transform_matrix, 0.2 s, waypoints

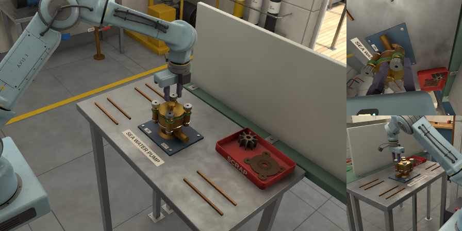R 633 -126 116, 0 0 -100, 99 -10 0, 34. Base. Camera 31 -811 717, 52 61 -60, 78 -63 4
matrix: 0.103 0.995 -0.001 0.633 0.995 -0.103 -0.003 -0.126 -0.003 -0.001 -1.000 0.116; gripper: 0.034
base: 0.000 0.000 0.000

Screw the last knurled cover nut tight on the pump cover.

matrix: -0.392 0.920 0.001 0.631 0.920 0.392 -0.003 -0.118 -0.003 -0.001 -1.000 0.116
